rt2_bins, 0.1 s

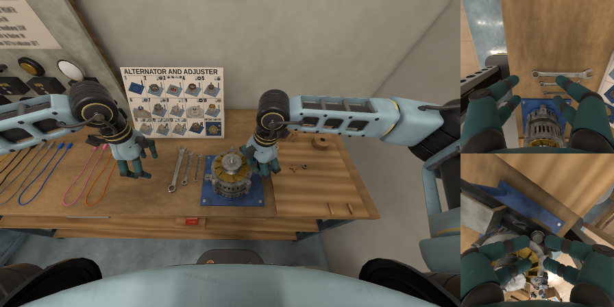R 389 -84 135, -2 2 -100, -84 -54 1, 17, tips 19 -17 109, 19 17 109, -19 16 108, -19 -16 108. L 379 259 164, 1 0 -100, 100 0 1, 55, tips 19 35 132, 19 -36 131, -19 -35 131, -19 35 131. Base. Head 0 54. Camera 126 1 578, 58 0 -81, 0 -100 0

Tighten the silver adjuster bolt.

0 127 127 128 129 128 150 215 128 128 128 128 128 128 128 128 128 128 128 128 128 128 128 128 128 128 130 128 128 128 128 128 128 128 128 128 128 128 128 128 128 128 128 128
